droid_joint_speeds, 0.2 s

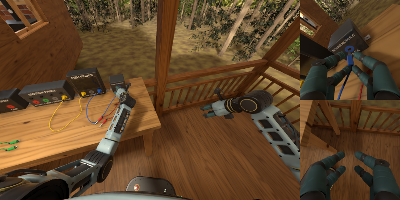R joints 9 55 -5 123 61 -83 94, 479 -279 119, 44 24 -86, 47 -88 0, 20, tips 19 -18 131, 19 18 131, -19 18 131, -19 -18 131. L joints 19 -3 -11 84 -51 -56 101, 655 266 66, 78 50 -38, 17 -75 -64, 15, tips 19 15 131, 19 -16 131, -19 -5 131, -19 12 132. Torso joints 708. Base. Camera 132 5 566, 67 5 -74, 8 -100 0

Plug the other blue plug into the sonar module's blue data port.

[0.00, 0.00, 0.00, 0.00, 0.00, 0.00, 0.00, 0.82, 0.000, 0.000, 0.000, 0.000, 0.000, 0.000, 0.000, 0.000, 0.000, 0.000, 0.000, 0.000, 0.15, 0.02, -0.19, -0.30, -0.32, -0.18, -0.25, 0.87, 0.000, 0.000, 0.000, 0.000, 0.000, 0.000, 0.000, 0.000, 0.000, 0.000, 0.000, 0.000, 0.000, 0.000, 0.000, 0.00]
